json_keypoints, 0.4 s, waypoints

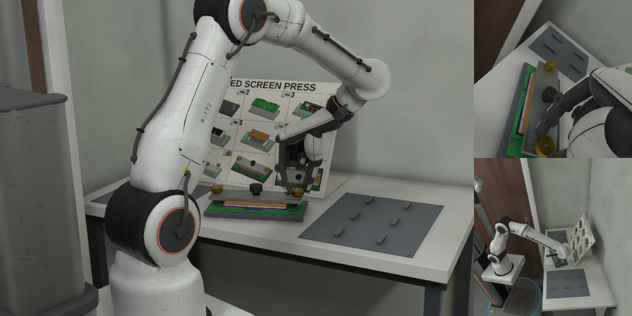R 568 107 66, -2 6 -100, -25 97 6, 0, tips 4 52 176, 39 80 178, 9 63 98, -14 58 88, -31 57 79. Base. Camera -497 -710 519, 70 66 -27, 68 -73 -3
{"arm": {"points": [569.9, 99.9, 185.9, 570.7, 97.3, 65.6, 565.6, 116.6, 66.8], "thumb": [4.5, 52.4, 176.3], "index": [39.0, 79.8, 177.7], "middle": [8.9, 63.0, 98.3], "ring": [-13.7, 58.3, 88.5], "little": [-30.8, 57.3, 79.1]}, "base": [0.0, 0.0, 0.000]}

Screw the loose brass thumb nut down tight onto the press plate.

{"arm": {"points": [569.9, 99.9, 186.2, 570.8, 97.2, 65.8, 565.7, 116.5, 67.0], "thumb": [18.3, 57.8, 174.9], "index": [30.8, 72.0, 174.4], "middle": [8.9, 62.9, 97.8], "ring": [-13.7, 58.4, 88.7], "little": [-30.5, 57.3, 79.0]}}
